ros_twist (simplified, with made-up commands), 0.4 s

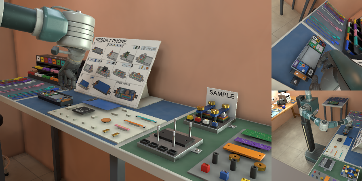R 558 67 49, -1 -18 -98, 0 98 -18, 13, tips 18 27 107, 18 67 108, 7 44 74, -10 40 66, -21 39 60. Base. Camera -48 -876 332, 72 65 -25, 68 -74 1

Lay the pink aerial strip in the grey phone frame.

twist: {linear: {x: -0.032, y: -0.221, z: 0.016}, angular: {x: 0.11, y: -0.02, z: -0.85}}
gripper: {position: 0.006}
thumb: {thumb_x: 0.000, thumb_y: 0.006, thumb_z: -0.001}
index: {index_x: 0.002, index_y: -0.010, index_z: 0.000}
middle: {middle_x: 0.000, middle_y: 0.000, middle_z: 0.000}
ring: {ring_x: 0.000, ring_y: 0.000, ring_z: 0.000}
little: {little_x: 0.000, little_y: 0.000, little_z: 0.000}
cmd_vel: {linear: {x: 0.000, y: 0.000}, angular: {z: 0.000}}
